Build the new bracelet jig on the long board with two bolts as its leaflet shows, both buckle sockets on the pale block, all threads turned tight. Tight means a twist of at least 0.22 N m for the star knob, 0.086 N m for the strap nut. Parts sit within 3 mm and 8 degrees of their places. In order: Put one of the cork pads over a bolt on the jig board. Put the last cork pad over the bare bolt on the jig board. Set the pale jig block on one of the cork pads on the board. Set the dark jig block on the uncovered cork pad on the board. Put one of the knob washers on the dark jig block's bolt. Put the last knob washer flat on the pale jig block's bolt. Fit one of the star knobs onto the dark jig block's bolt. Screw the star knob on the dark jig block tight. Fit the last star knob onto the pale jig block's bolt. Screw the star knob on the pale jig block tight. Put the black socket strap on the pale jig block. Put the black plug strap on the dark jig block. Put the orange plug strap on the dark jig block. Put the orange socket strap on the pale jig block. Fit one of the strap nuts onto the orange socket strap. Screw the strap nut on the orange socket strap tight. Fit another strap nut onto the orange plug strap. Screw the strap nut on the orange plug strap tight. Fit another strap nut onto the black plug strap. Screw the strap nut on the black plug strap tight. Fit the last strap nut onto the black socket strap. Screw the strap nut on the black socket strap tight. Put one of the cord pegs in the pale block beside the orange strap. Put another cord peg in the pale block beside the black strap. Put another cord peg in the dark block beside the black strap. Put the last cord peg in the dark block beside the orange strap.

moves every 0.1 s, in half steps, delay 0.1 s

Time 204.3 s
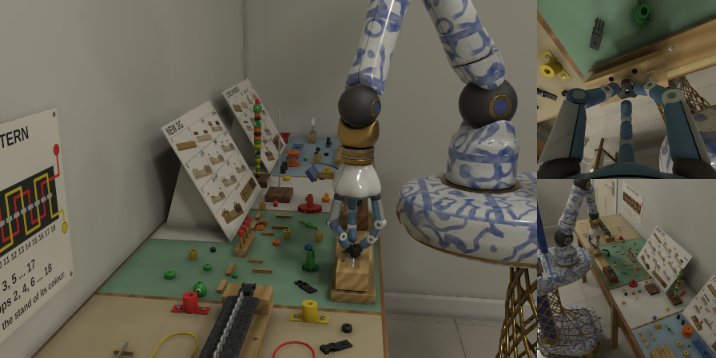C516 R540601508500600500586500551024t500480646i517510646m483510646e569470539

R501506502500590500500
R500500500500608500500m500499500
R500500500500612500500
R500500500500610500500i499500500m500498500
R500500500500610500500
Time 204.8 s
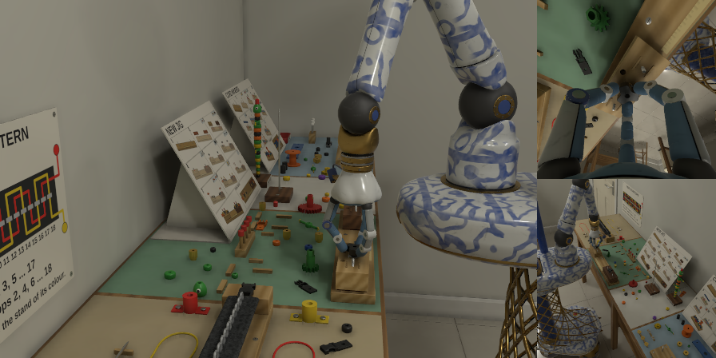C516 R540603509500600500594500466025t500480646i518510647m483512646e572469532

R500500500500610500500
R500500500500610500500m500497500
R500500500499610498500i498500500
R500500500499608498500t500501501
R498500501502610499500i498501500
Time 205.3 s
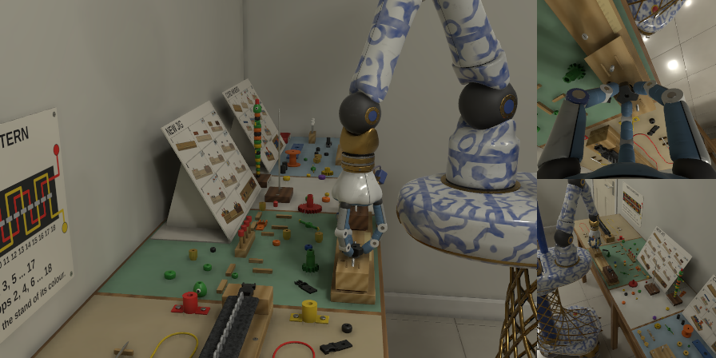C516 R540603508500600499516499401025t500480646i518509647m483510647e575469526

R498500501502610499500e515502466
R500502500500610500500
R500502500500610500500t500500499i497501499
R498500501500610500500
R500500500500610500500m500499500
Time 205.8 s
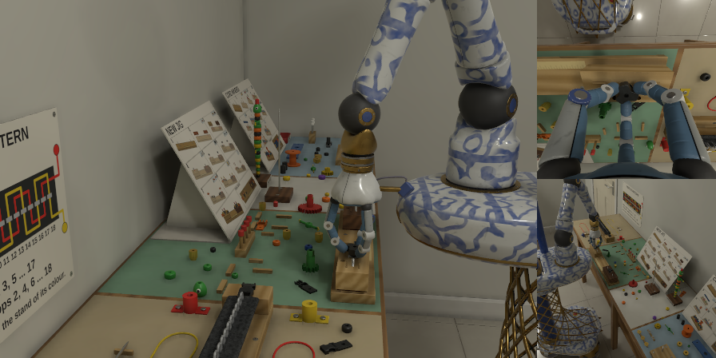C516 R540603508500600500421500438024t500480647i518510647m483509647e579470518

R500500500500610500500
R500500500500610500500m500501500e518508469
R500500500500610500500
R500500500500608500500t500501500
R499500503500608500500i498501500
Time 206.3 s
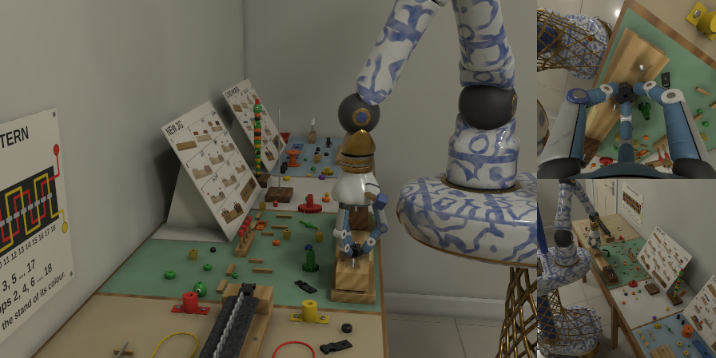C516 R540603508500600500408500539024t500479647i517510647m482510647e584472510

R498500501500610500500e520512464
R500500500500612500500t500502499
R500500500501608502500i499501499
R499500503501610502500
R501500502500610500500
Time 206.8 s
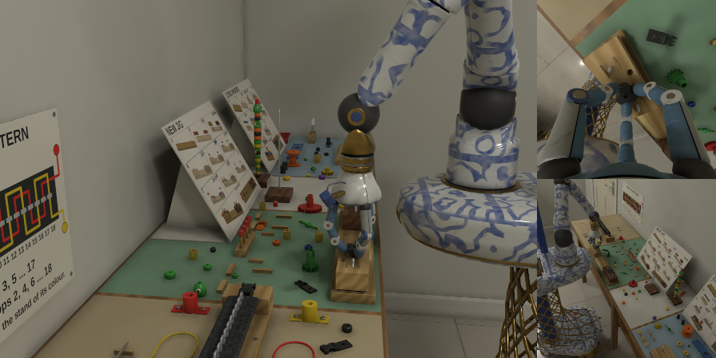C516 R540603508500600500490500599024t500480647i516511646m482510647e589476501

R500500500500608500500t500502499i501500500e520524459
R500500500500610500500i501499500
R500500500500610500500
R499500503500604500500
R501500502500562500500i500500501
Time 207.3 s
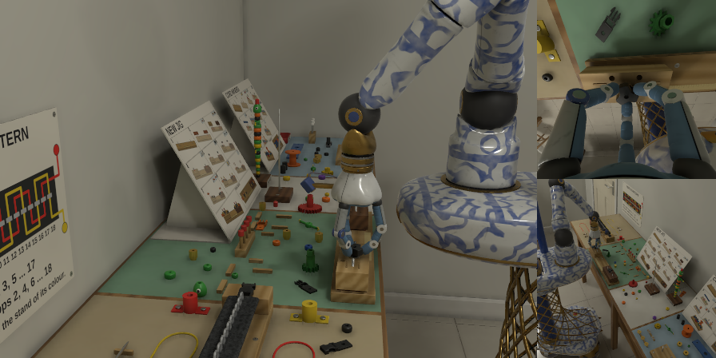C516 R540603508500600500581500558024t500480646i517510646m482511647e594482491

R500500500500520500500
Rt500501500
Rm501498499
R501498502500496500500
R501484502500484500500e510494506
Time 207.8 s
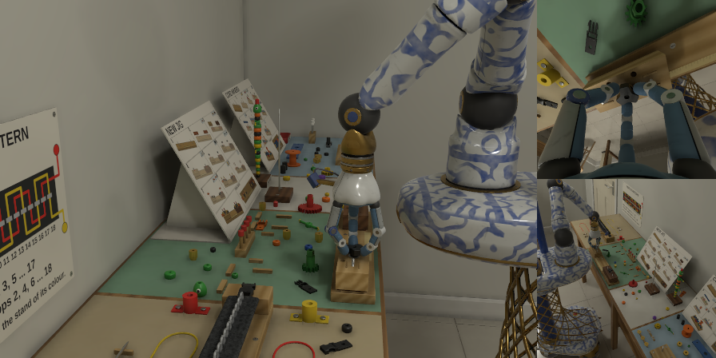C516 R540603508500600500590500543024t500481646i517510647m483511647e594483491

R500472500500466500500m501498500
R500480500500432500500
R498494501500404500500t500499500m500500501
R498500501500392500500m500501500
R500500500500390500500
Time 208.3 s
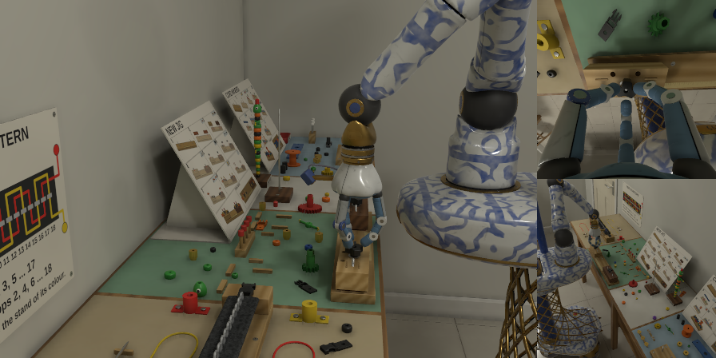C516 R540599509500600499550501587023t500481646i517510647m483509647e593476499

R502498499500390500500
R500498500500388500500e484484532
R500500500500390500500
R500500500500390500500
R500498500500388500500
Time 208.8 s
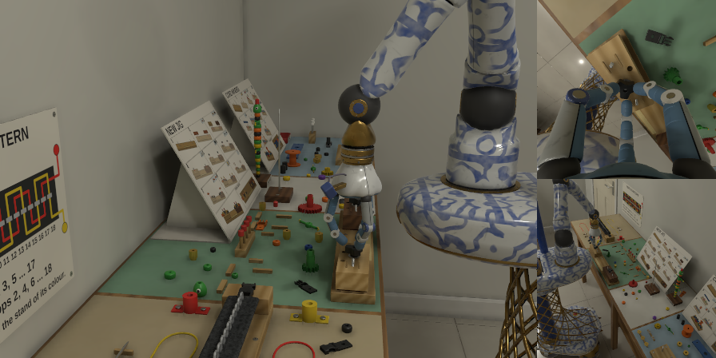C516 R540599508500600500447500585024t500480646i517510647m483510647e588471508

R500498500500390500500
R500500500500388500500
R500500500500388500500
R500500500500390500500e486494522
R500500500500390500500
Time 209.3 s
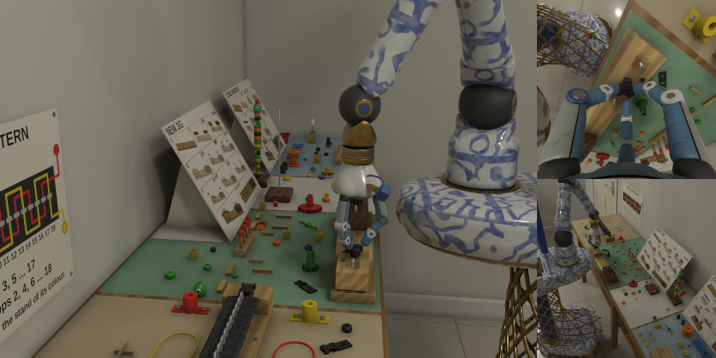C516 R540599508499600500400499493024t500480646i517510647m483510647e584468517

R500500500500390500500
R501498502500388500500
R500498500500388500500
R500500500500390500500
R500500500500390500500
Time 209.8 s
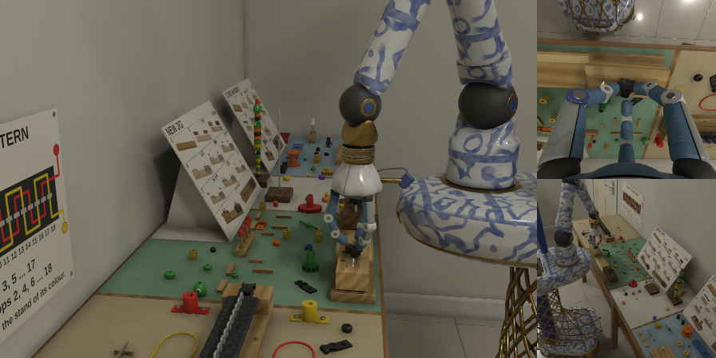C516 R540599508499600499458499409024t500480646i517510647m483510647e580467524

R500502500500398500500e489500514
R500516500500438500500
R500528500502480499500
R500520500
R500506500500500500500
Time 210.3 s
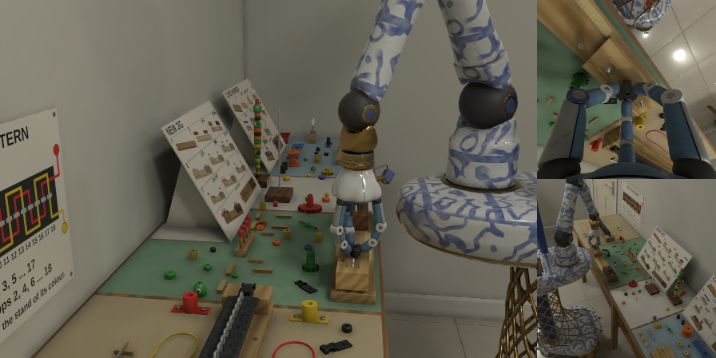C516 R540603508500600500518500402024t500480646i517510647m483510647e575469525

hold
hold
Rt500502500i497498499m502498500
Rt500504500i495497499m504497500
Rt500504500i495497500
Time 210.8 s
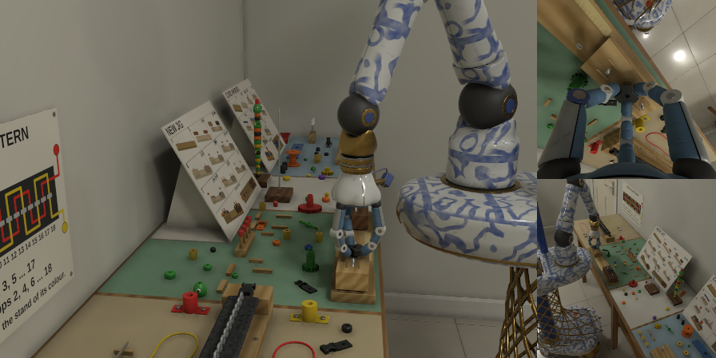C516 R540603508500600500518500402020t500482646i516509647m485509647e575469525

Rt500504500i500499500m504497500
R500500500t500499500i501500500m505497500
Rt500504498i492496496m506497497
Rt500514493i480489488m517490489
Rt500520490i474485483m522487483
Rt500518490i476486484
hold
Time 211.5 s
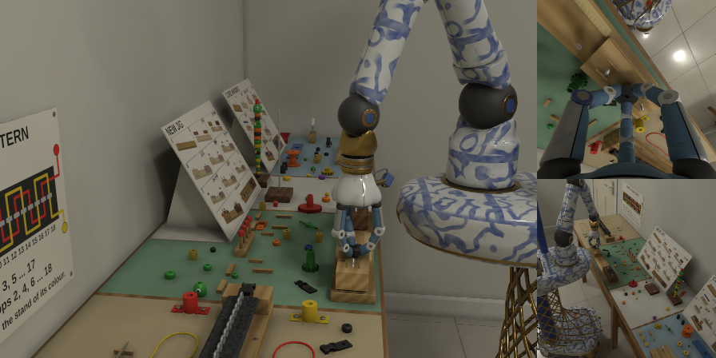C516 R540604508500600500518500402013t500485646i513507646m489507646e575469525

R500498500500504500500t500517491i477487485
R500498500500524500500
R500498500500548500500m521487485
R500498500500576500500
R500498500500598500500
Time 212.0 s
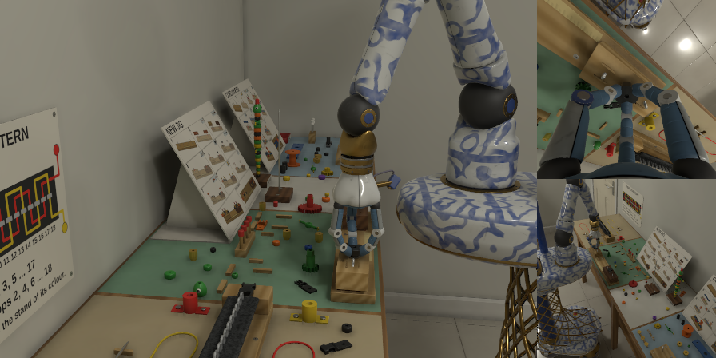C516 R540604508500600500481500402013t500485646i513507646m489507646e576470522

R500498500500606500500t500519489i474486482m524486482
R500498500500610500500t500522487i471485479m526484479
R500498500500610500500t500524485i469484476m529483476
R500498500500610500500e520506468
R500498500501610502500
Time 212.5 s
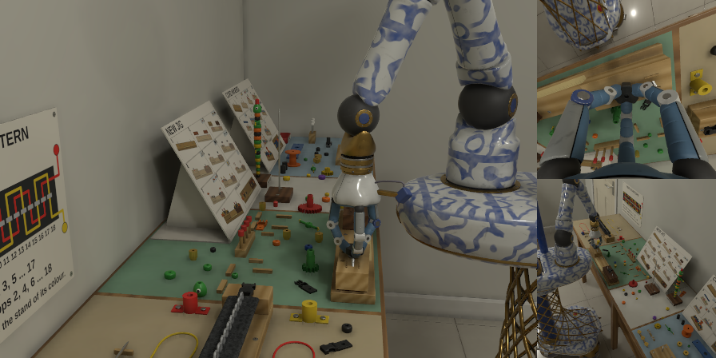C516 R540604509501600500406500467012t500486646i513506646m489507646e580471515

R499498498501608502500m528482476
R497498499500608500500
R497498499500610500500i468486476
R497498499500610500500
R497498499501610502500i466488477m525479477e522514463
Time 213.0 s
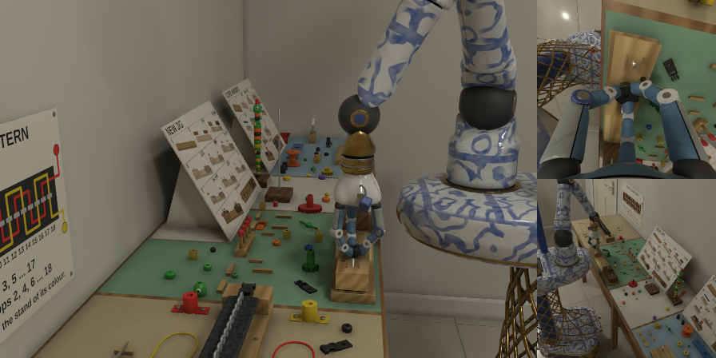C516 R540604509501600500425501566012t500486646i515504646m491509645e585473507

R495498498501610502500
R495498498501602502500i464491476m523477477
R493498499501564502500
Rt501524485i462493475m521475478
R491498500500506500500t501523486m520474478
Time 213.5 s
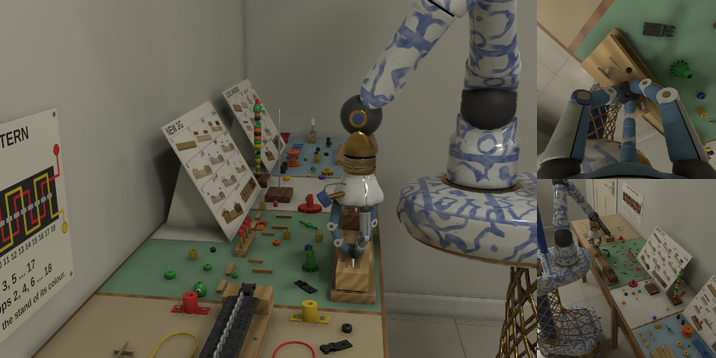C516 R541604508500600500484500599013t500486645i517503646m494510645e589476500

hold
Rt501523486i461495475m519472478
Rt501523486
Rt501523486
Rt501524485i460496474m519471477
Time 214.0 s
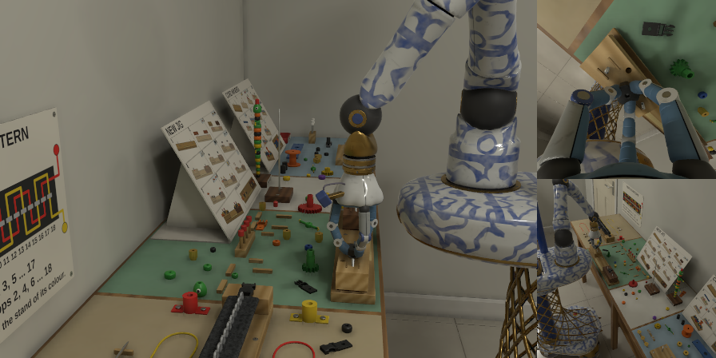C516 R541604508500600500484500599013t500486645i516503646m493510645e589476500

R491498500501506502500t502524485m518470477
R492498502501526502500t502524485i460497474
R492498502498548501500t502524485
R492498502500570500500t502524485i460497474m518469476e512516474
R492498502500588500500t502524485i459498474e519524465
